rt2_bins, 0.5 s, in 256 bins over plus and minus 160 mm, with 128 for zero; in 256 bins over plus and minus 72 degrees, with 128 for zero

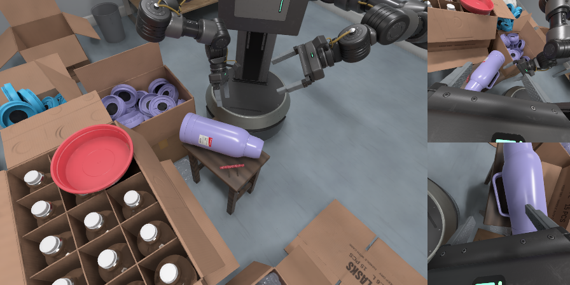R 413 -100 550, 44 25 -86, 90 -13 42, 110. L 526 86 801, 10 -84 -54, -96 -22 16, 110. Camera 1130 4 1277, -55 -12 -83, -19 98 -1

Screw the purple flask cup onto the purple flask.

0 127 128 129 128 128 128 0 128 128 128 128 128 128 0
